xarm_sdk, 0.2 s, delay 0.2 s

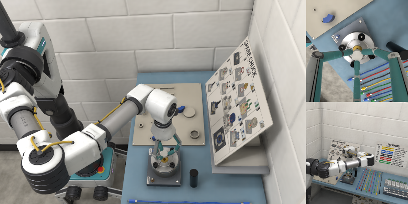R 516 -270 113, -5 0 -100, 50 -87 -2, 25, tips 0 -19 199, 16 10 199, -17 10 199. Base. Camera 591 -821 1073, -10 64 -76, 99 5 -9
arm.set_servo_cartesian([515.8, -270.5, 112.8, -178.6, 2.2, 29.9])
arm.set_gripper_position(123)
arm.move_thumb(0.0, -18.6, 199.0)
arm.move_index(16.4, 9.8, 199.3)
arm.move_middle(-16.9, 9.7, 199.5)
base.move(0.0, 0.0, 0.0)

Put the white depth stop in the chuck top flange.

arm.set_servo_cartesian([513.2, -271.0, 99.9, -178.5, 2.5, 29.9])
arm.set_gripper_position(51)
arm.move_thumb(0.0, -11.4, 197.1)
arm.move_index(6.6, 4.2, 196.1)
arm.move_middle(-6.6, 3.4, 196.0)
base.move(-0.1, 0.1, 0.0)
